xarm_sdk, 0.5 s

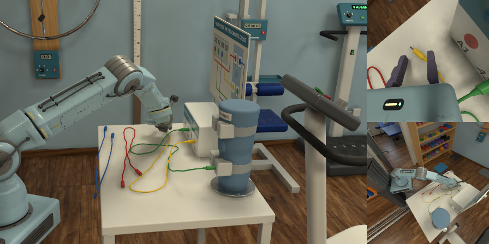R 777 -250 29, 76 2 -65, 2 -100 -1, 43. Base. Camera -817 -719 673, 91 23 -35, 26 -96 4
arm.set_servo_cartesian([777.3, -249.8, 28.7, -178.8, -49.8, 0.0])
arm.set_gripper_position(506)
base.move(0.0, 0.0, 0.0)

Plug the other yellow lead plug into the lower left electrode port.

arm.set_servo_cartesian([789.1, -246.6, 11.1, -178.9, -49.8, 0.1])
